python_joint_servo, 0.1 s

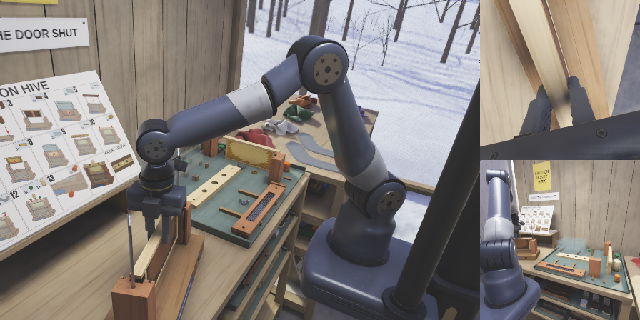R joints -40 42 71 0 68 111, 455 334 164, -1 -1 -100, -94 -33 1, 22. Torso joints 556. Base. Camera 80 797 639, 36 -83 -43, -89 -44 9
arm.servo_j([-0.699, 0.727, 1.234, 0.004, 1.193, 1.930])
arm.gripper.move(0.022)
torso.move(0.556)
base.move(0.000, 0.000, 0.000)

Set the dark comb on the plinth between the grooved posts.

arm.servo_j([-0.699, 0.733, 1.244, 0.004, 1.177, 1.930])
arm.gripper.move(0.000)
